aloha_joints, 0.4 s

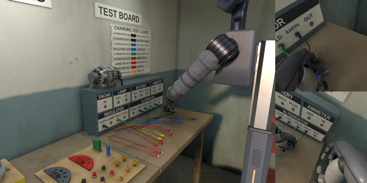R joints -41 72 29 134 58 -53 42, 397 -332 237, 0 22 -98, 100 0 0, 9, tips 18 30 107, 18 64 108, 6 44 74, -10 40 66, -22 39 59. L joints 43 -2 -78 63 27 -48 58, 497 -169 14, -19 -24 -95, -93 34 10, 4, tips 17 -32 105, 18 -59 106, 6 -43 73, -10 -40 65, -22 -39 59. Torso joints 811. Base. Camera -129 1115 496, 59 -78 -21, -80 -60 0
[0.754, -0.035, -1.355, 1.103, 0.471, -0.835, 1.008, 0.04, 0.017, -0.032, 0.105, 0.018, -0.059, 0.106, 0.006, -0.043, 0.073, -0.010, -0.040, 0.065, -0.022, -0.039, 0.059, -0.711, 1.253, 0.508, 2.334, 1.006, -0.932, 0.730, 0.09, 0.018, 0.030, 0.107, 0.018, 0.064, 0.108, 0.006, 0.044, 0.074, -0.010, 0.040, 0.066, -0.022, 0.039, 0.059, 0.811, 0.000, 0.000, 0.000]

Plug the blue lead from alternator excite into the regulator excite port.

[0.778, -0.057, -1.442, 1.038, 0.490, -0.768, 1.067, 0.09, 0.017, -0.030, 0.107, 0.018, -0.064, 0.108, 0.006, -0.043, 0.074, -0.010, -0.040, 0.066, -0.021, -0.039, 0.059, -0.711, 1.254, 0.506, 2.332, 1.005, -0.930, 0.731, 0.09, 0.018, 0.031, 0.107, 0.018, 0.064, 0.108, 0.006, 0.044, 0.074, -0.010, 0.040, 0.066, -0.021, 0.039, 0.059, 0.812, 0.000, 0.000, 0.000]
